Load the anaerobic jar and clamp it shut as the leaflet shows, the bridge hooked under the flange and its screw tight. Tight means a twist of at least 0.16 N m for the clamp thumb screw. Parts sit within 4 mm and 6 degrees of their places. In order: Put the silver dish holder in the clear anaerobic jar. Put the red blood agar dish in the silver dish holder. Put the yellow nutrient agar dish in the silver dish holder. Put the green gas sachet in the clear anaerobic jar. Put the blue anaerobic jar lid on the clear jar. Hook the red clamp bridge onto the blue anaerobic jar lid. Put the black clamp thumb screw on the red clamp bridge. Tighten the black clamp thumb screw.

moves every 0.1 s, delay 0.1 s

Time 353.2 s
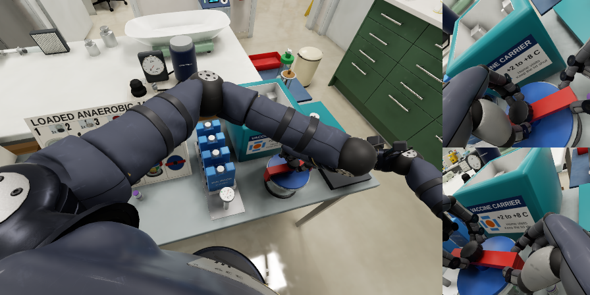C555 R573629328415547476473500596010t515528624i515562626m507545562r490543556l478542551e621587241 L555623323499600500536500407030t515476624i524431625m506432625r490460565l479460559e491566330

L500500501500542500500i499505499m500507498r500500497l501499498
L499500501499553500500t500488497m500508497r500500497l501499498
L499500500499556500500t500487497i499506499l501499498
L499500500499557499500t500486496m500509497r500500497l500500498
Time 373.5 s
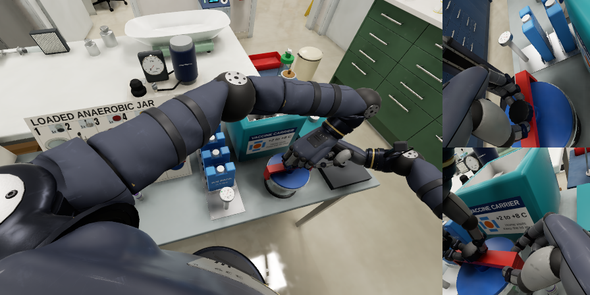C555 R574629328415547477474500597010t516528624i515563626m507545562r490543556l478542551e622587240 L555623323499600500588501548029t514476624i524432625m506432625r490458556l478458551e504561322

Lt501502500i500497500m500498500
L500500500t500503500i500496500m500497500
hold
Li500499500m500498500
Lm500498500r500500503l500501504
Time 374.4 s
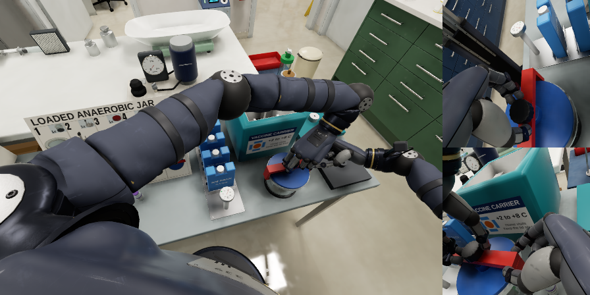C555 R573629328415547477474500597010t515528624i515563626m507545562r490543556l478542551e622587240 L555623323500600501570500571038t514480624i524427625m506427625r490458561l479460556e502561324

L499500501499443500500t501500500l500500502e456511525
L499500500500443500500r500500502
L499499500500443499500e443506524
L499500499500443499500r500500502l501500501
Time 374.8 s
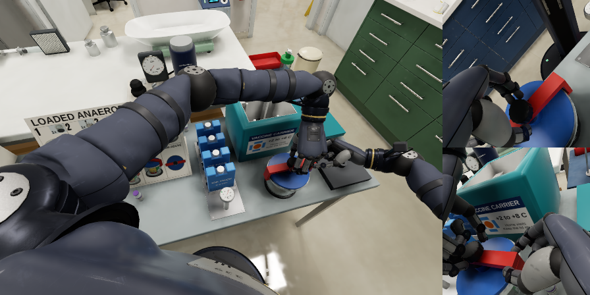C555 R574629328415547477474500597010t515528624i515563626m507545562r490543556l478542551e622587240 L555624323499600501495499600038t515480624i524426625m506427625r490459564l478461558e485565333

L499499500500444499500r500501501e446497516
L500500499499449499500r500501501
L500499499500453499500r500501501e465480509
L500500499500459499500
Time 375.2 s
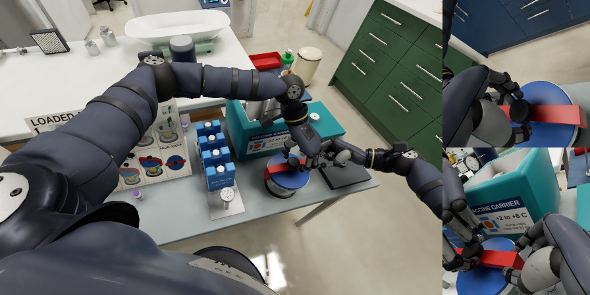C555 R574629328415547477474500597010t515528624i515563626m507545562r490543556l478542551e622587240 L555623323498600500426499567038t515480624i524426625m506427625r490459565l479461559e464565340

L500499500500465499500e486476504
L500500499500469499500
L500500500500469499500e497473502
L499501499500469500500
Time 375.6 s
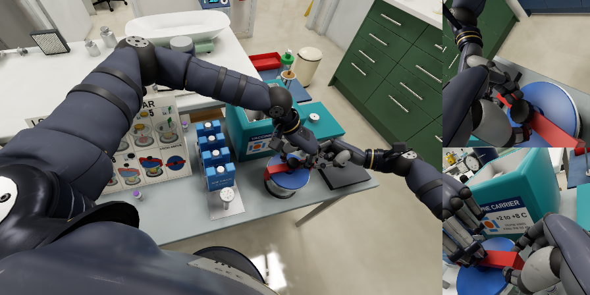C555 R574630328415547477474500597010t515528624i515563626m507545562r490543556l478542551e622587240 L555624323499600500402499522038t515480624i524426625m506427625r490460566l479461559e457555342

L500499499500469500500
L501499499500469500500
L501500500500464500500
L500500500500456500500
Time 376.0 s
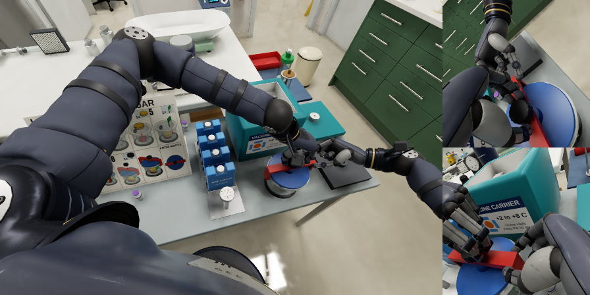C555 R574629328415547477474500597010t515528624i515563626m507545562r490543556l478542551e622587240 L555623323499600500403499476038t515480624i524426625m506427625r490460566l479461559e457551342

L501500500501449499500e527519495
L501500500501445500500
L501500500501443500500e547515487
Ri502491497 L500500500500443501500
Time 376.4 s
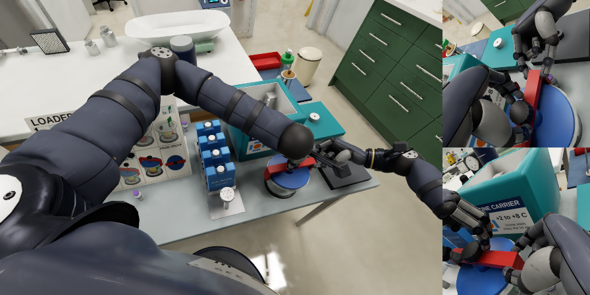C555 R574629328415547477474500597010t515528624i515563626m507545562r490543556l478542551e622587240 L555623323500600499445500416038t515480624i524426625m506427625r490460566l479461559e468559340

L500500500500443501500e547515480
L500501499500443501500e547503479
L500500499501452502500e539498481
L499500499500473502500
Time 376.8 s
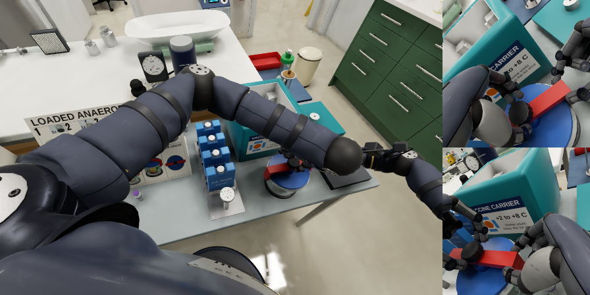C555 R574629328415547477474500597010t515528624i516563626m507545562r490543556l478542551e622587240 L555623323501600500524500403038t515480624i524426625m506427625r490460566l479461559e487564333

L499500499500491501500
hold
hold
hold
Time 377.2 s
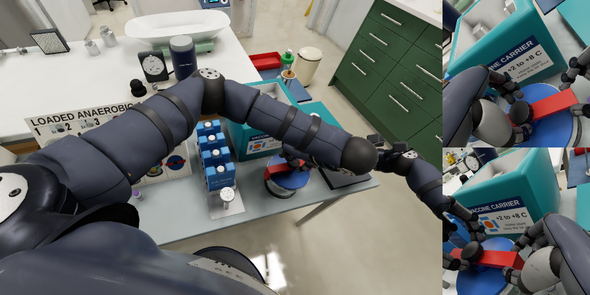C555 R574629328415547477474500597010t515528624i516563626m507545562r490543556l478542551e622587240 L555623323500600500539501408038t515480624i524426625m506427625r490460566l479461559e492564330

hold
hold
L500500499
hold
hold
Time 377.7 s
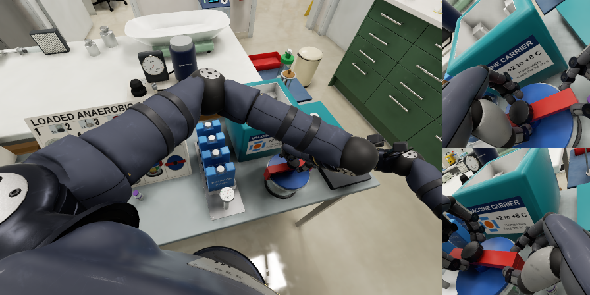C555 R574629328415547477474500597010t515528624i516563626m507545562r490543556l478542551e622587240 L555623323500600500538501408038t515480624i524426625m506427625r490460566l479461559e492564330

hold
Lt500495500i500505500m500505500
hold
Li500505500m500505500
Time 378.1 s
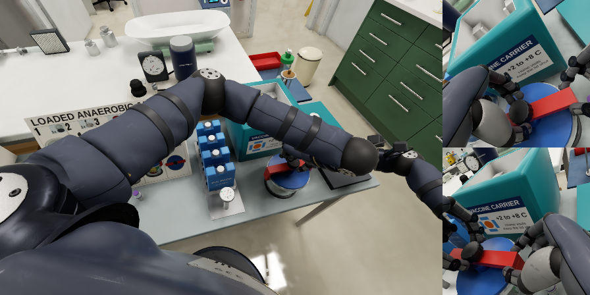C555 R574629328415547477474500597010t515528624i516563626m507545562r490543556l478542551e622587240 L555623323499600500538501408033t515477624i524429625m506429625r490460566l479461559e492564330

Lt500501500i500505500m500501500
Lt500496499i499502499m500502499
Lt501484496i499506498m500508497r500500498l500500499
Lt502472491i498511496m499513495r500500497l500500497
L500500500t503469489i498514496m499515494
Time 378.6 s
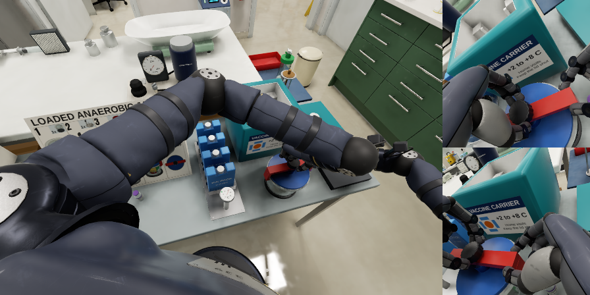C555 R574629328415547477474500597010t515528624i516563626m507545562r490543556l478542551e622587240 L555623323499600500538501408030t515477624i524432625m506431625r490460566l479461559e492565330

L500500500500508500500i498515496r500500497l501500498e495494504
L500500501500528500500t503471490r500500497l501499498e486475512
Rt501508498 L500500501499545500500l500499498
L499500500499552500500r500500497l500500498
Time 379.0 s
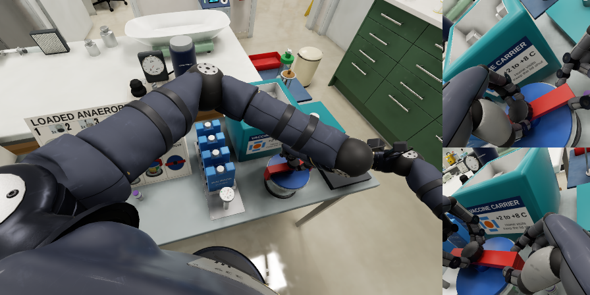C555 R574629328415547477474500597010t515528624i516563626m507545562r490543556l478542551e622587240 L555623323500600500521501402027t516474624i523432625m506432625r491460562l479460556e490560332

L499500500499553500500l500500498
L499500500500553500500r500499497l500499498
L500500500500553499500e458486512
L500500500499553499500
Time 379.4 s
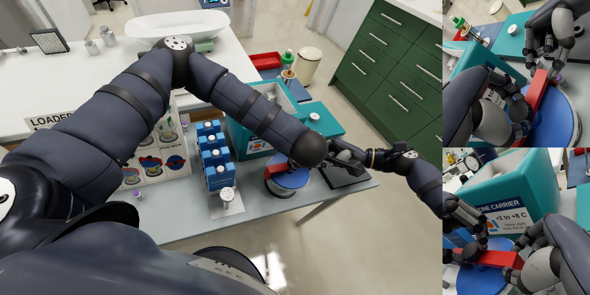C555 R574629328415547477474500597010t516528624i516562626m507545562r490543556l478542551e622587240 L555623323499600500447499415027t516474624i523432625m506432625r491460558l479459553e473553339

L500500500499551500500t501471490r499499499l500499498
L500500500499543500500e482481502
L500500500499537499500
L500500500499533499500r500499499
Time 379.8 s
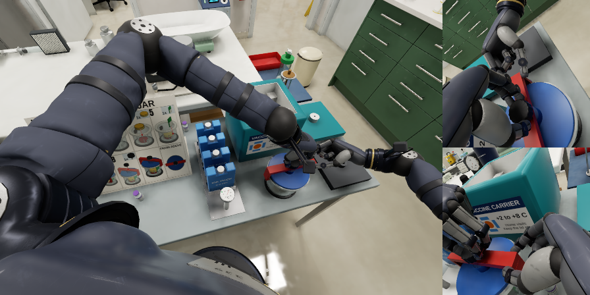C555 R574629328415547477474500597010t516528624i516562625m507545562r490543556l478542551e622587240 L555623323498600500404499472027t516474624i523432625m506432625r490458557l478458551e461546342

L501500501499530499500
L501500501500527500500
L501500501500525500500e494522503
L501500500500526500500e491540502
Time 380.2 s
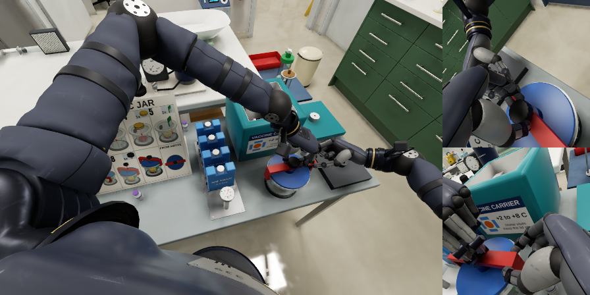C555 R574629328415547477474500597010t516528624i516562625m507545562r490543556l478542551e622587240 L555623323499600500401499511027t516474624i523432625m506432625r490458556l478458550e461540341

L500500500500532499500e495553500
L500500500500539499500e506552496
L500500500499544500500
L500500499500549500500
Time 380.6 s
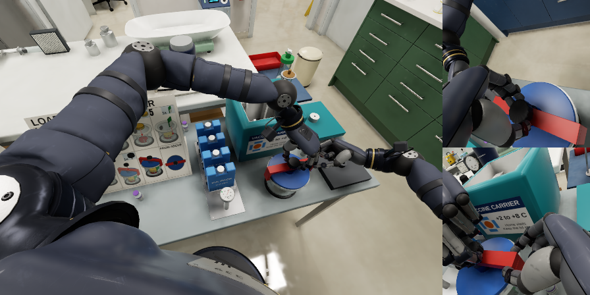C555 R574629328415547477474500597010t516528624i516562625m507545562r490543556l478542551e622587240 L555623323499600500418499558027t516474624i523432625m506432625r490458556l478458550e460560341

L501500499500552500500t500471490r500499500
L501500499500553500500e551501485
L500500499500554500500
L500500499500554501500
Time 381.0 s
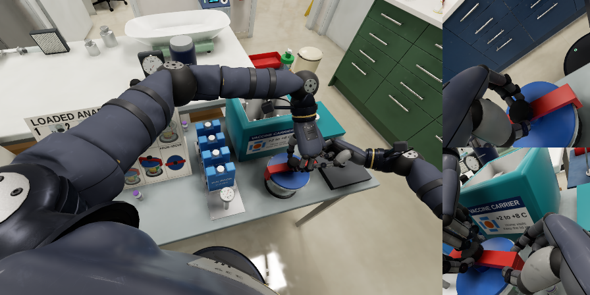C555 R574629328415547477474500597010t516528624i516562625m507545562r490543556l478542551e622587240 L555623323500600500478500598027t516474624i523432625m506432625r490457556l478458550e477565337

L500500499501554501500e551493475
L500500499501554501500
L500500499501548501500
L500500499501535501500
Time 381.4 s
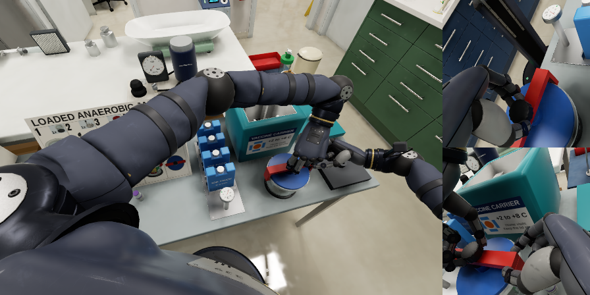C555 R574630328415547477474500597010t516527624i516562625m507545562r490543556l478542551e622587240 L555624323501600499553500585027t517474624i523432625m506433625r490457556l478458550e497563327

Rt499510498i500493498 L500500500501525501500t495471489m500512495e515493490
L499500500501522501500
L500500500501518501500
Lt491471489
